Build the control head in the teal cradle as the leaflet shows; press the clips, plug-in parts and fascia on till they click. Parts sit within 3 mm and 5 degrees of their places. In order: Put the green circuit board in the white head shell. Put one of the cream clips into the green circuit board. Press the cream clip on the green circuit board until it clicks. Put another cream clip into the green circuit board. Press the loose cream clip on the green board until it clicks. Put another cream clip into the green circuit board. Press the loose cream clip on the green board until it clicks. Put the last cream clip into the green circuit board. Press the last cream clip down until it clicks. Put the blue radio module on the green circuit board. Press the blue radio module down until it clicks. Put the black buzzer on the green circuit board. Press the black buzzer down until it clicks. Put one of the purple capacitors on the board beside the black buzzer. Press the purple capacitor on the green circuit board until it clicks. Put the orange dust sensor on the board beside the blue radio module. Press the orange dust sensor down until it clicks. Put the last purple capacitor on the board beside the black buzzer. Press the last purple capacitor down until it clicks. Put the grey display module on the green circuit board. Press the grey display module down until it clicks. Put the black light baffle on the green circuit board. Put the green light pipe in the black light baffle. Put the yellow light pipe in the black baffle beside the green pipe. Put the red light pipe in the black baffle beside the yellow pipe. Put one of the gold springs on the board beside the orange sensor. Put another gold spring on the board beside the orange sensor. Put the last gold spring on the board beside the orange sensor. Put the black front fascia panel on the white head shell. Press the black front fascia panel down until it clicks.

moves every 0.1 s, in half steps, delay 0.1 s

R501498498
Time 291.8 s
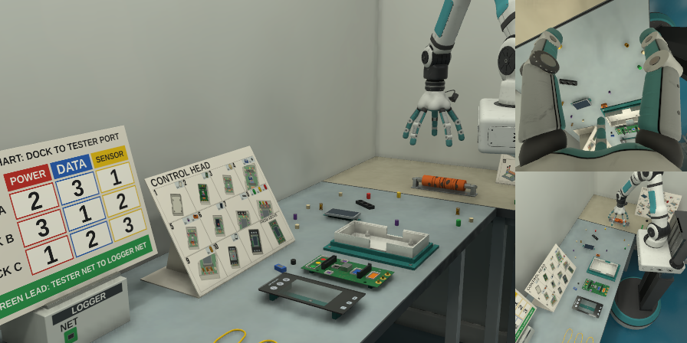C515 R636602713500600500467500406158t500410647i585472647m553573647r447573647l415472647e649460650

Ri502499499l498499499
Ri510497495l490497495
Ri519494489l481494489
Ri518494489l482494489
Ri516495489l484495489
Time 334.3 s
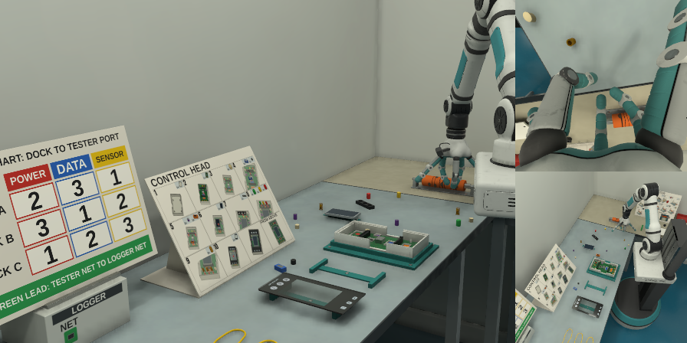C515 R660641722499600499522501598030t500477647i613463629m513519647r487518647l387463629e661501659

R542498541501512498500
R522498520501506498500
R507498507
hold
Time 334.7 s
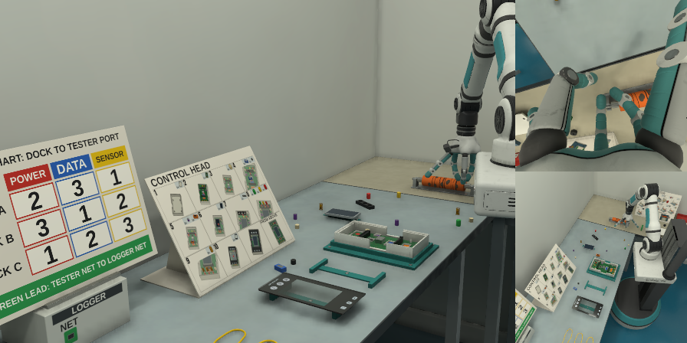C515 R669641730500600499529501596030t500477647i613463629m513519647r487518647l387463629e663504662

hold
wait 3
R499498497
R498498496
hold
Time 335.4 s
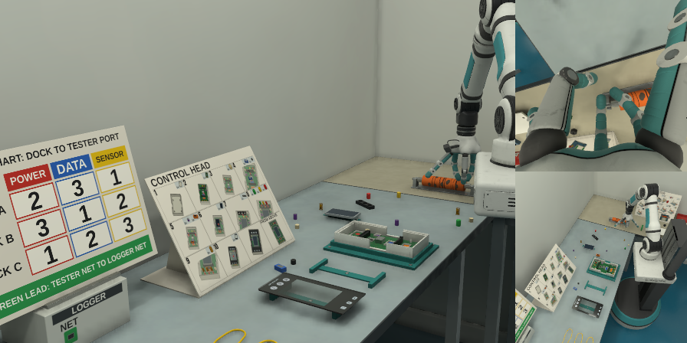C515 R668641730500600499529501596030t500477647i613463629m513519647r487518647l387463629e663504662

hold
R499498497
hold
B499503500
B498512500
B496525500
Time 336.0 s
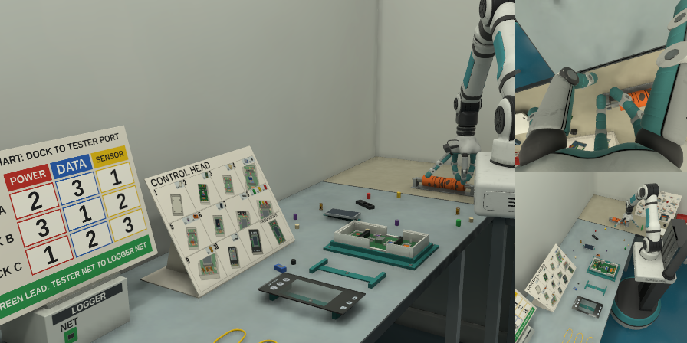C515 R668642730500600499529501596030t500477647i613463629m513519647r487518647l387463629e663504659

B493538500
B491547500
B490553500
B490555499
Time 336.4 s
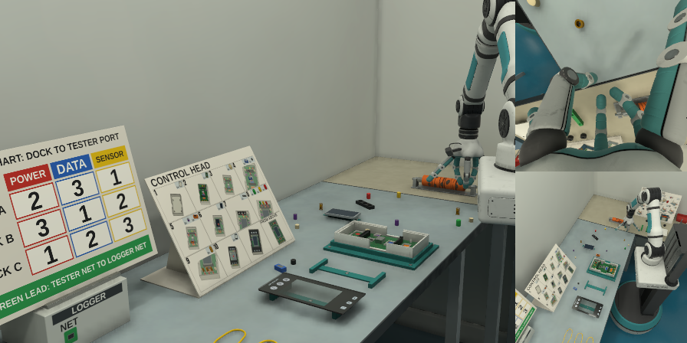C515 R665641712500600500529500596030t500477647i613463629m513519647r487518647l387463629e660504640

B490554499
B491550500
B492542500
B494532500
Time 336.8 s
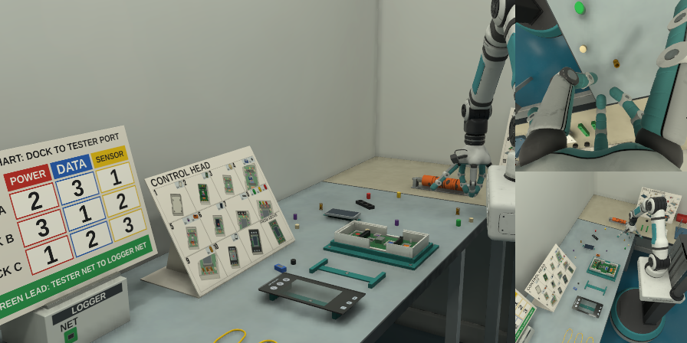C515 R662641688500600500529500596030t500477647i613463629m513519647r487518647l387463629e656504618

B496519500
hold
hold
hold
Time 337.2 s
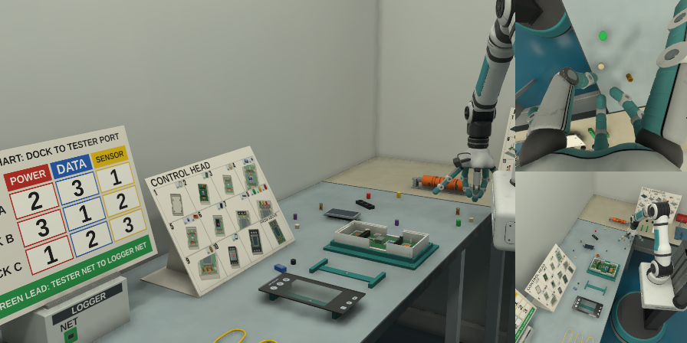C515 R661641682500600500529500596030t500477647i613463629m513519647r487518647l387463629e656504613

hold
hold
R499500494
R499506494
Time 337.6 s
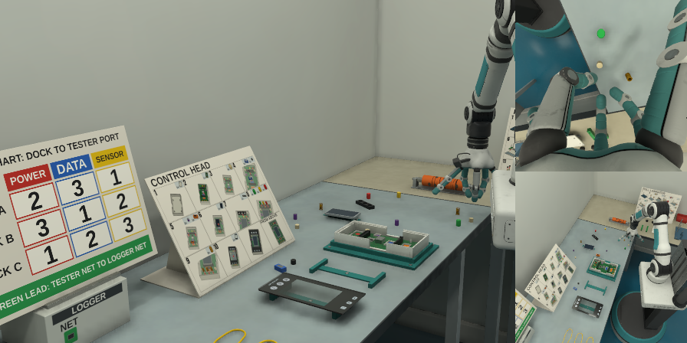C515 R661641682500600499529501596030t500477647i613463629m513519647r487518647l387463629e656504613

R498520492
R498532489
R498538489
R498538489503500499500
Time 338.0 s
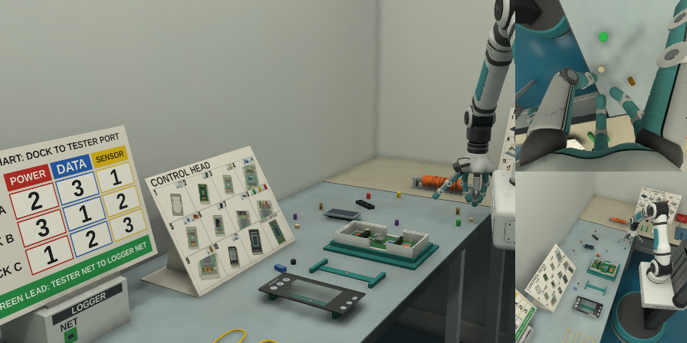C515 R660647680500600499529501596030t500477647i613463629m513519647r487518647l387463629e656507616

R498528492
R499516494
hold
R499500497
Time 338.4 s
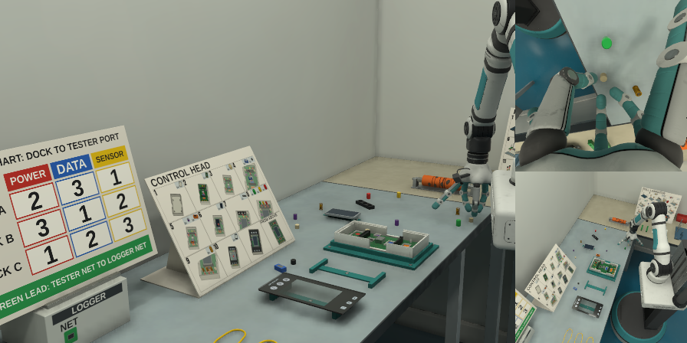C515 R660653679500600500529500596030t500477647i613463629m513519647r487518647l387463629e656508618

hold
hold
R494504498t500502500m499498500r501498500
R489512498t500505500m497496500r503496500
R489518498t500505500m497496500r503496500
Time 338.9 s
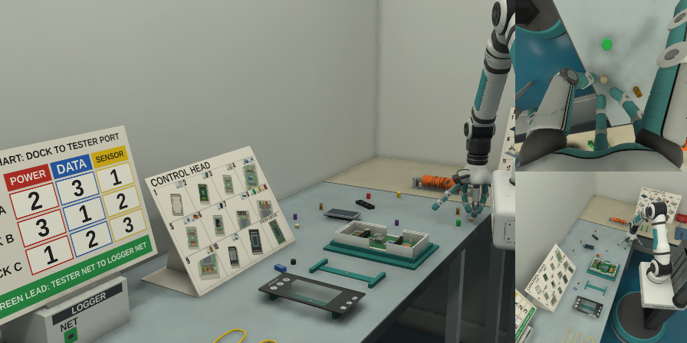C515 R659654679500600500529500596028t500478647i613463629m513518647r487518647l387463629e655509619

R494520498t500505500m497496500r503496500
R497514498t500505500m497495500r503495500
R499506497t500505500m497495500r503495500
Rt500505500m497495500r504495500
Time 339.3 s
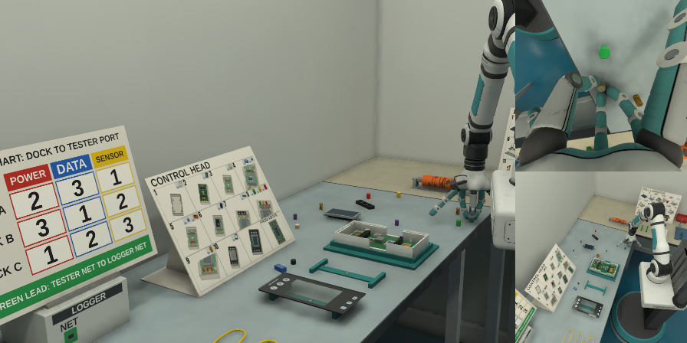C515 R658657679500600500529500596015t500485647i613463629m509513647r491513647l387463629e655511621

R501500498t500505500m496495500r504495500
Rt500501499m498498499r502498499
Rt500503498i497501503m498498498r502498498l503501503
Ri495501504l504501504
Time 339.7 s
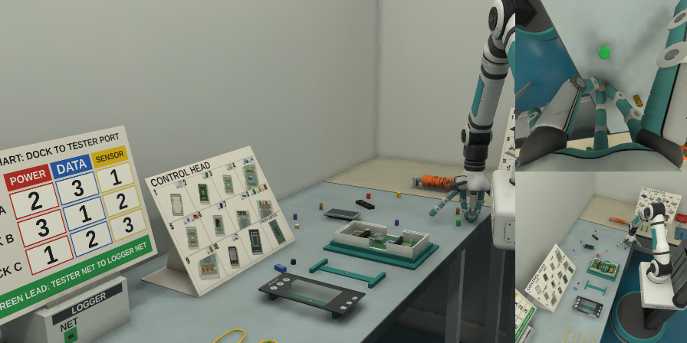C515 R658657679500600501529499596010t500486648i613463629m508510648r493510648l387463629e655511621

Rt500503498
R499496497i496501503r501498498
R498490496i497501502
R497480493500498500500
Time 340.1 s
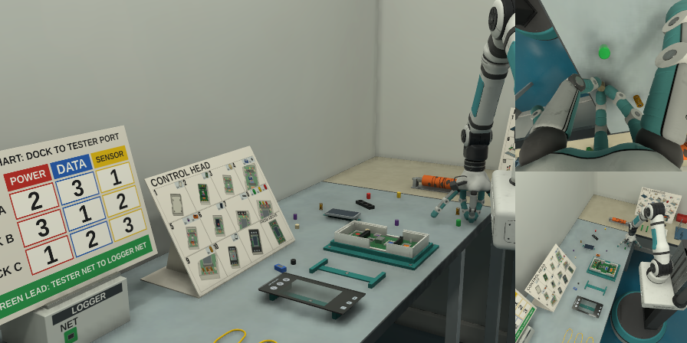C515 R658657679500600500529500596010t500487647i608465633m508510647r492510647l391464633e655511620

R484460484503488499500
R469442471503474499500
R445436450504456498500
R426444432505442496500
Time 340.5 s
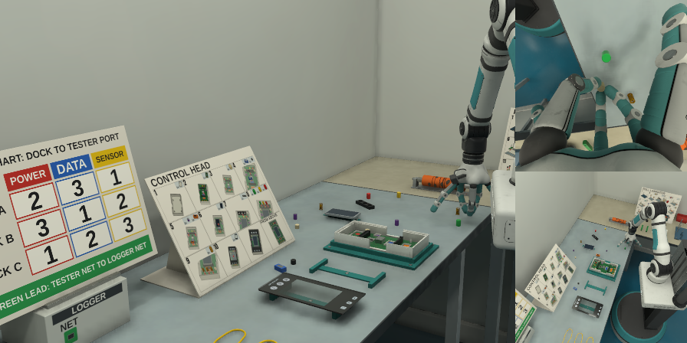C515 R653648675500600502516498599010t500487647i606465635m508510647r492510647l391464633e651501611

R411462417505434496500
R405478413505432496500
R402490410505430496500
R401498410503430495500
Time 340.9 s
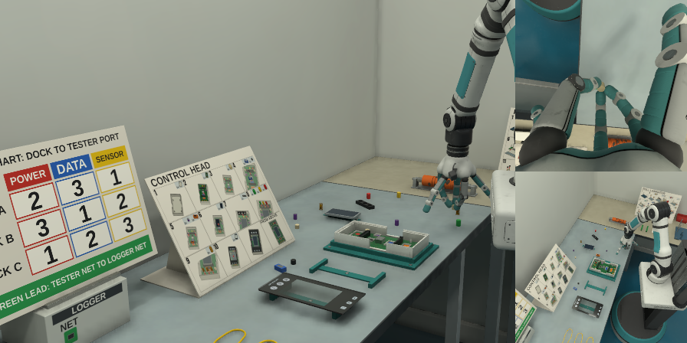C515 R634640657502600508466493594010t500487647i606465635m508510647r492510647l391464633e642492596

R401500410505430493500
R403500411505430493500
R408500415503432492500
R415504422503436492500
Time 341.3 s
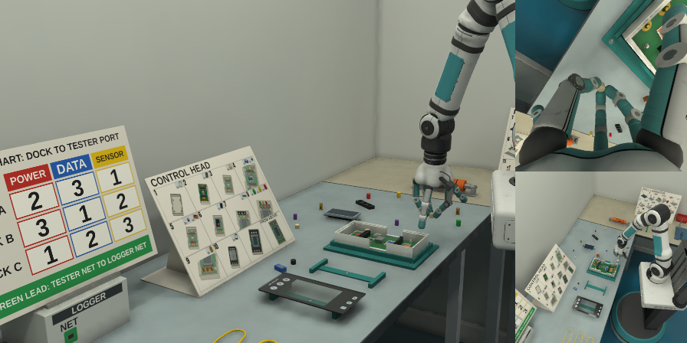C515 R612640638502599512422494563010t500487647i606465635m508510647r492510647l391464633e633489585

R433510439502450494500
R453520458501464496500
R476530479501480498500
R492534494500492500500
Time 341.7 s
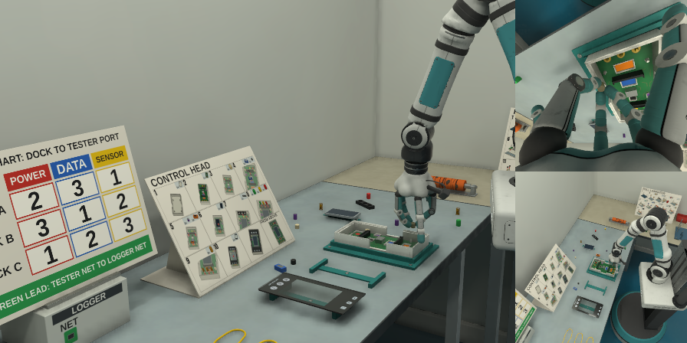C515 R599644626503599516405498533010t500487647i606465635m508510647r492510647l391464633e626490584

R500528500
R503516499i500500501m499497499r501499500
R503506499
hold
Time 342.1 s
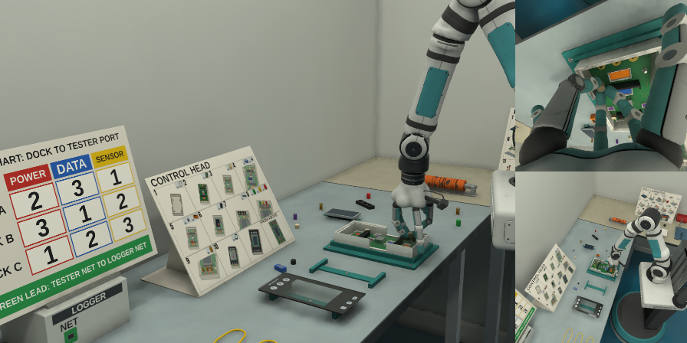C515 R599649626503599515405498531010t500487647i607465634m508510647r492510647l391464633e623493587

Ri501500499m499498498r502498499
hold
hold
Ri499500500r501498499
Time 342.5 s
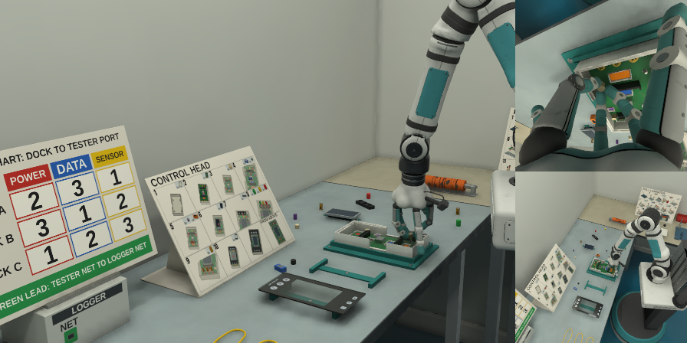C515 R599649626503599515405498531010t500487647i607465634m508510647r492510647l391464633e623493587

R502498501
R503498502
hold
hold
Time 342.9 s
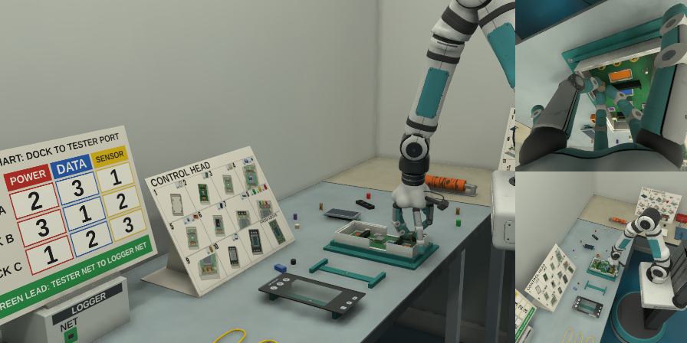C515 R599649626503599515405498531010t500487647i606465635m508510647r492510647l391464633e623493587

hold
R505500503
R507502507
R506504509
R504504505
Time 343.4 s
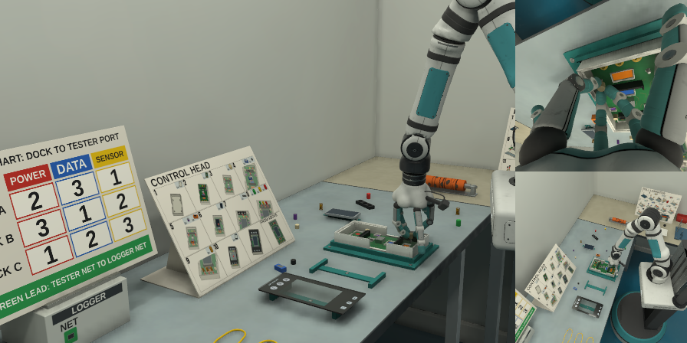C515 R600649627503599515405498531010t500487647i606465635m508510647r492510647l391464633e623493588

R502506501
R502506501
R502506501
R503506499
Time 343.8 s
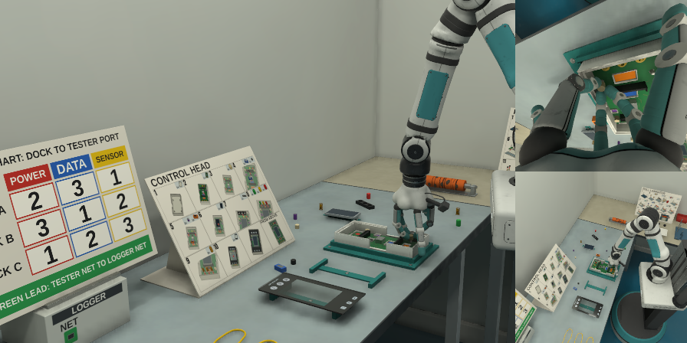C515 R600651627503599515405498531010t500487647i606465635m509510647r493510647l391464633e622494590

R501506498
hold
R502502501
Ri500500501m498499499
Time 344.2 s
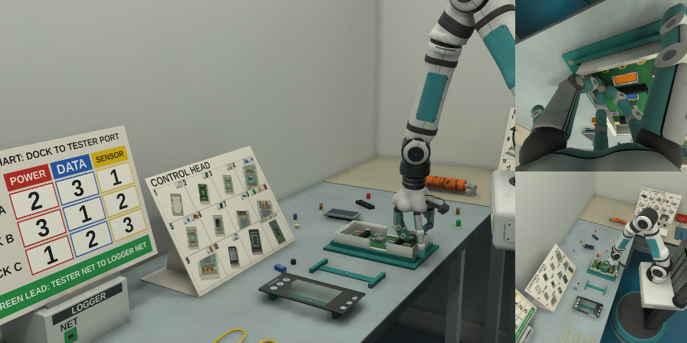C515 R600652627503599515405498531010t500487647i606465635m509510647r493510647l391464633e621495590

hold
hold
Rt500501499i499500500m499500499r500498499
R501500498t500499500i502499498m501500500r500499500
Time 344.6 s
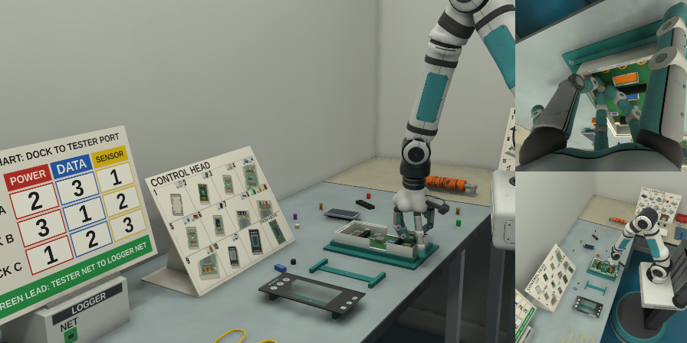C515 R600652627502599515405498531010t500487647i606465635m509510646r493510647l391464633e621495590

Ri503499497r500501500
Ri502499498m501501500r499501500
Rt500499500i502499498r499501500
Rm501502501r499501500
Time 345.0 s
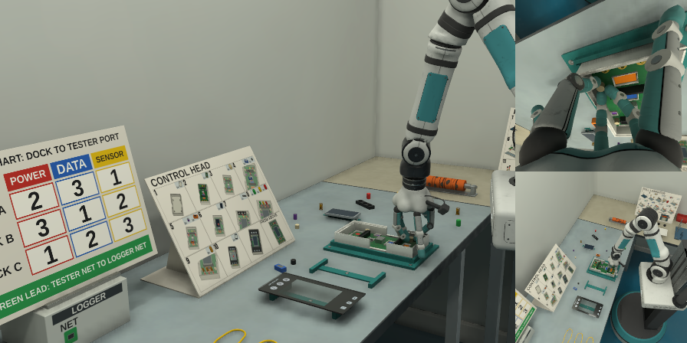C515 R600652627502599515405498531012t500486647i604466637m509510646r493512647l391464633e621495590

Rt500498500i504499496m502503501r498502500
R500498500m502504501
hold
R500496500r498501500
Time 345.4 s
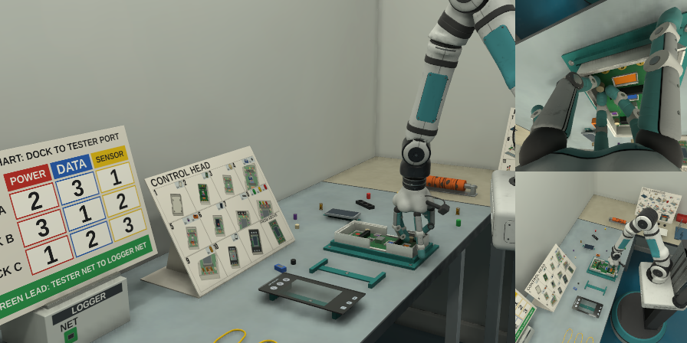C515 R600652627503599515405498531016t500484647i603466637m510511646r491513647l391464633e621495590

R500488500m501504501
R500480500r499500500
R501486498m500501500
Ri506498495m499499500l498499498
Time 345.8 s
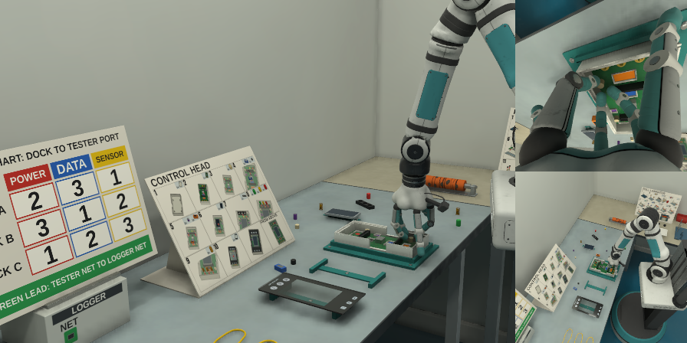C515 R599649627502599516405497531019t500484647i603466637m511515647r490514647l391464633e623493588

Rl497499497
Rm499499500
R503498499t500502500i507498493m498499500r502498500l497499497
R503498502496500499500t500505500m497496500r503495500
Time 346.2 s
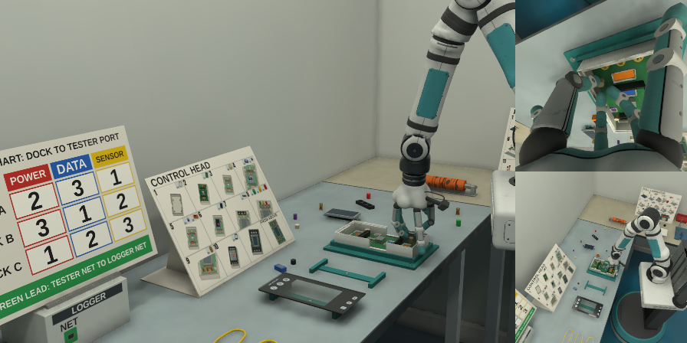C515 R599649627503599515405498531018t500484647i607465635m510513647r490514647l390464632e623493588

R503498502489498498500t500505500m497496500r504495499
R503498502487498498500t500505500m497495500r504494499
R503500502488498499500t500505500m496495500r504495500
R502506501493498500500t500505500m496495500r504495501
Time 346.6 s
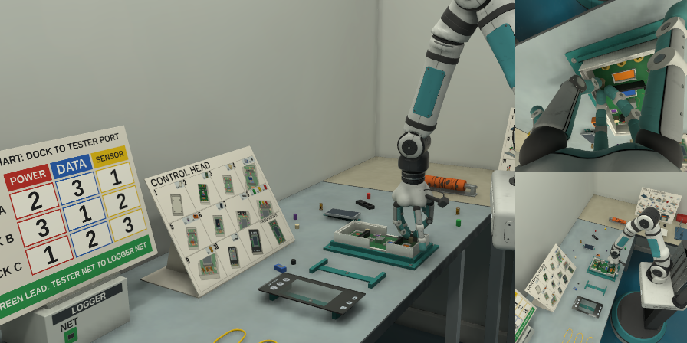C515 R600649627504600508405501530006t500490647i608465633m508509647r493509647l390464632e624494590

R501514498t500505499m494494501r505494501
R501518498i504499496m495496498r504496497l498500498
R505524496t500503498i503499498m495497496r504497498l500500499
Ri502500498l500501500
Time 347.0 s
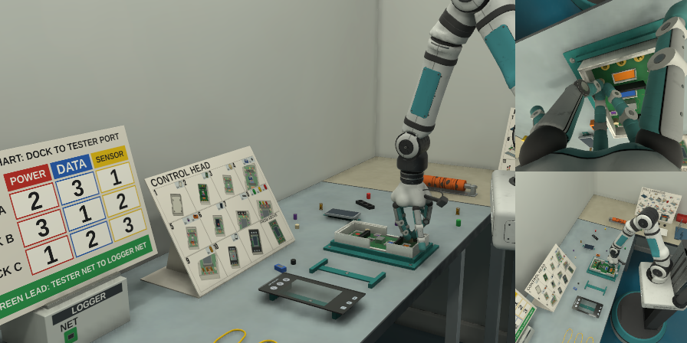C515 R599651628503600507404501529000t500492647i608465633m507505649r494504649l390464632e622495592

Ri501500499
Ri499500501l498499499
Ri497501503
R506518495
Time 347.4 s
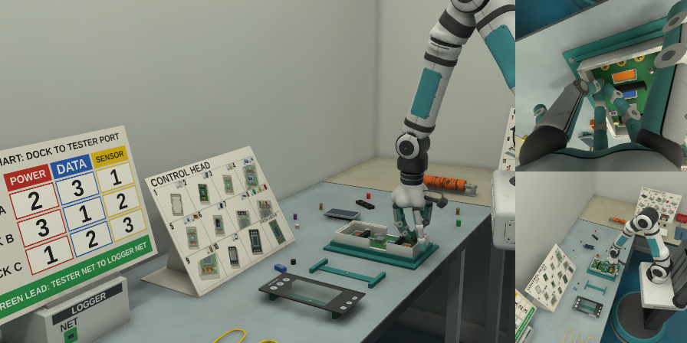C515 R599651628503600507404501529000t500492647i609464632m507505648r495504648l392465634e622495592

R504498498498500499500t500499500i499500500m498502499r501502500l498499498
R500474500500500500500t500491500i503499497m503509500r496510500l497499497
R490464508t500486500i506498494m506513499r493514499l496499497
R477464516500498500500t500487500i508497493m506512500r492514501
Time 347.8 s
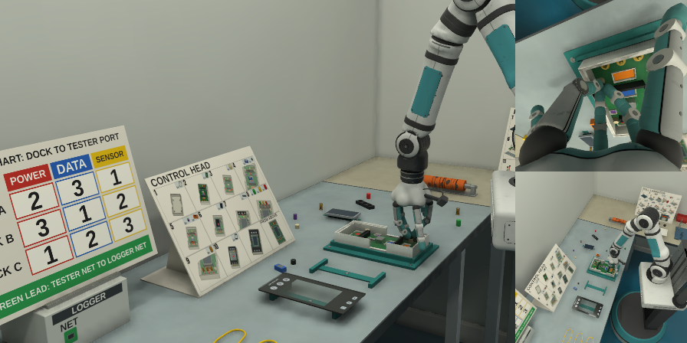C515 R599647628503600507404501529008t500488647i606465635m508509647r493508648l390464631e625493588

R451480532499496502500m505507500r495508499
R424492550497496501500i504499496
R403498564497494501500i503499497m501501500
R390500572496494502500
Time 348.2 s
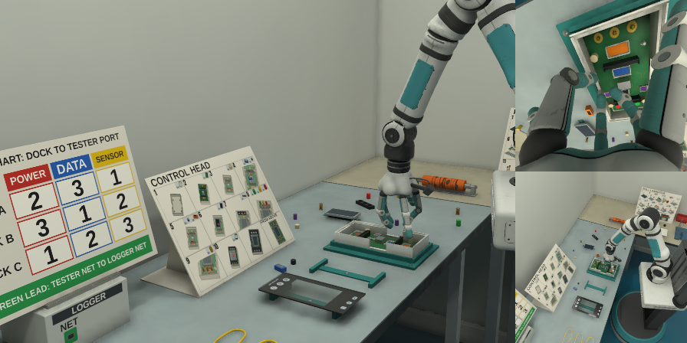C515 R586644636503600506404501527029t500477647i611464631m513518647r487518647l387463629e619497592

R387500573496494502500i502499498
R386498574497492501500i503499497
R387498575499492502500
R388500574498494503500i502500498
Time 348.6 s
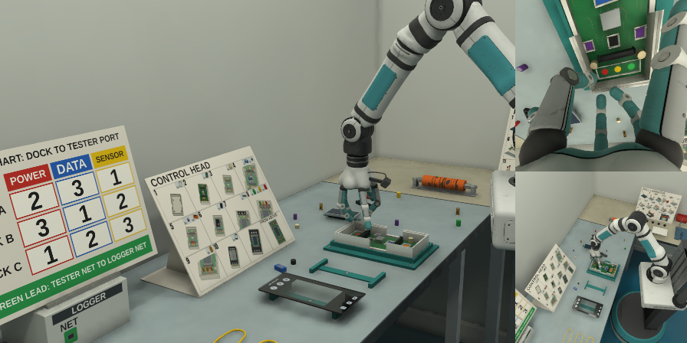C515 R560644653502600503402502521030t500477647i611463630m514519647r487518647l387463629e607509601

R392508572498494503500
R395518568498494503500
R405528561499494504500i503499497
R419534554501494503500
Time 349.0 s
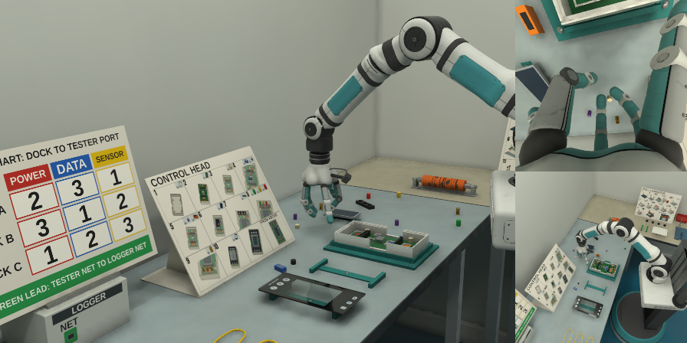C515 R537647668501600500401501517030t500477647i610464631m514519647r487518647l387463629e595529610

R445528537
R471518521501498503500
R489506509i502499498
hold
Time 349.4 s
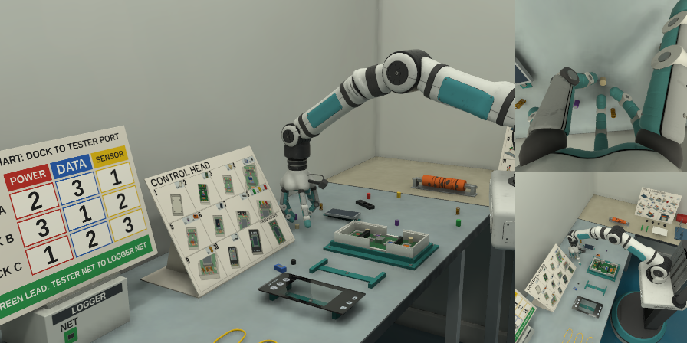C515 R526653675501600500401501514030t500477647i612464630m514519647r487518647l387463629e591542613

hold
Ri500500499
Rt500502500m499499500r501499500
R501502496t500505500m497496500r503496500
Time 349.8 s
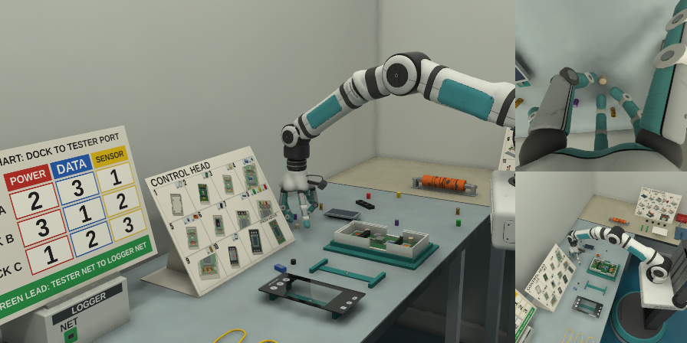C515 R526653675500600500401500514030t500477647i612463630m514519647r487518647l387463629e591542613

R502510494t500506500
R502516494t500506500i503499497m497495500r503496500
R501520496t500506500m496495500r503495500
R501516498t500506500m496495500r503496500
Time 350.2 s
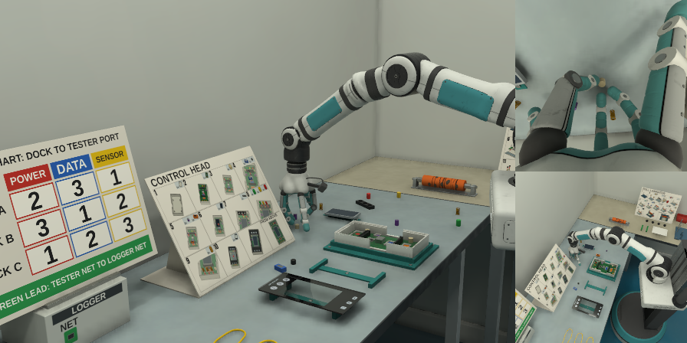C515 R526656675500600500401500514018t500484647i609464633m511514647r490514647l387463629e590543613

R501508498t500506500m496495500r503495500
Rt500506499m496495499r503495499
Rt500503498m498497498r501498498
Rt500503497i502500499r502498497l502501502
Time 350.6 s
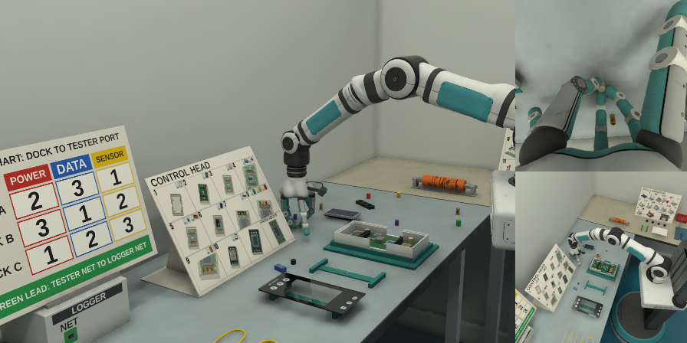C515 R526657675500600500401500514010t500488648i610464632m508511648r492511648l387463629e590544613

Ri501500499r502498498l503501503
Ri499500500
R503498499i498500501
Rt500503499i496501503l502500501
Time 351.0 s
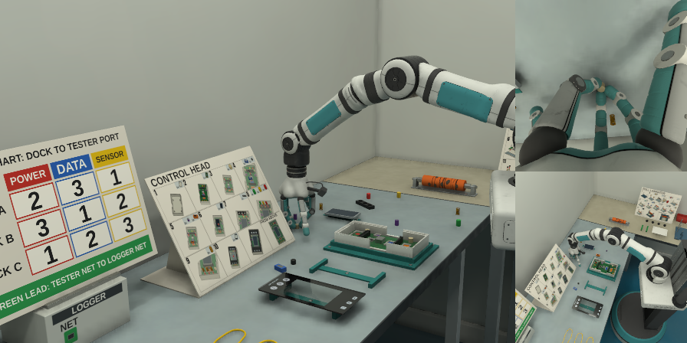C515 R526658675500600500401500514010t500488647i609465632m508511647r492511647l390464632e590544613

hold
R501496498
R501488498l503501502
R507472493500502500500
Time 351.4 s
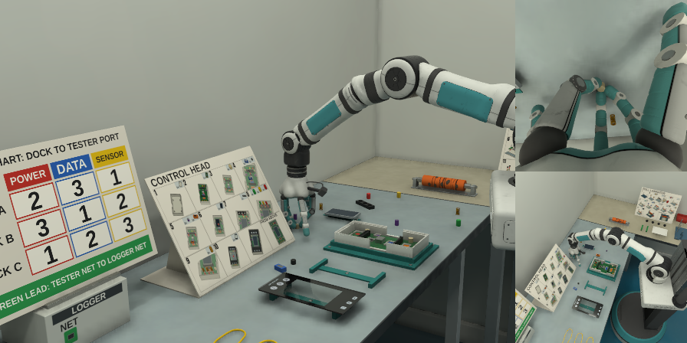C515 R526657675500600500401500514010t500488647i606465635m508511647r492511647l392464633e590543613

R520452482499508502500
R537440464499514502500
R557438445498520503500
R573448429497524505500
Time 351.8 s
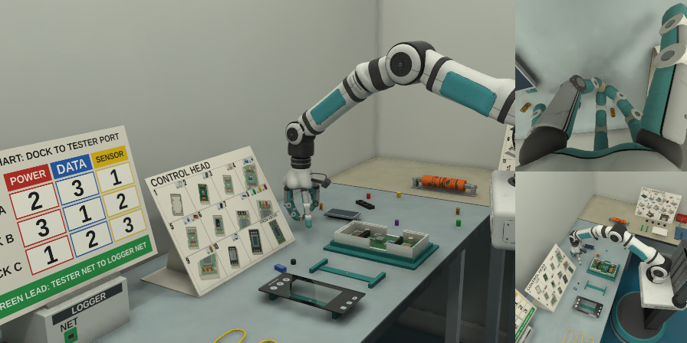C515 R531647669499600500402499522010t500488647i606465635m508511647r492511647l394465635e596526608

R584466420497528505500
R591482414495530504500
R592492413493530503500
R589498413493530503500
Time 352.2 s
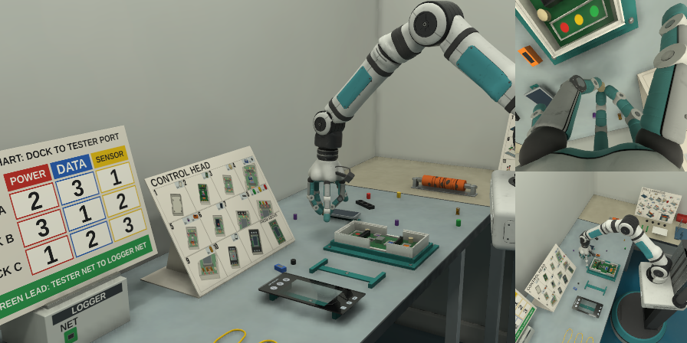C515 R550641651494600498409495542010t500488647i606465635m508511647r492511647l395465635e608507599

R590500411493530503500
R592498413493528503500
R591498414493528503500
R589500416492530504500
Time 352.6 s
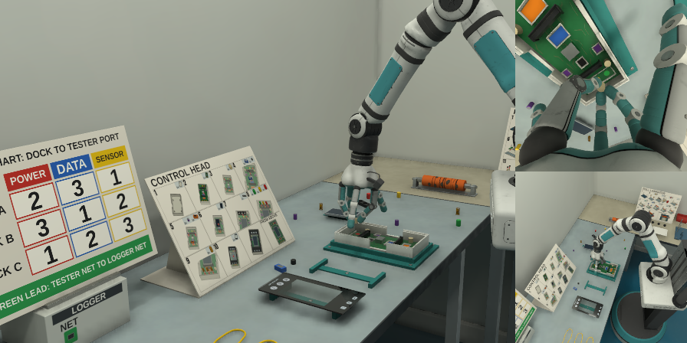C515 R569641632491599496421495561010t500488647i606465635m508511647r492511647l395465635e619496589

R584500420492528504500
R573502429493524503500
R556512446494520501500
R537522467496512499500
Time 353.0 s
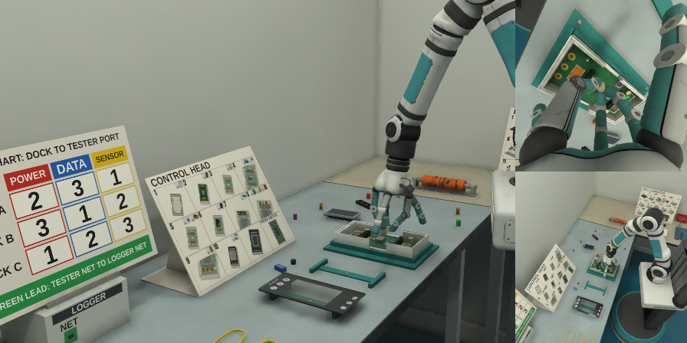C515 R586641616486599494436496576010t500488647i606465635m508511647r492511647l395465635e627490583

R519532484498506499500
R506532495
R501522498
R500512500
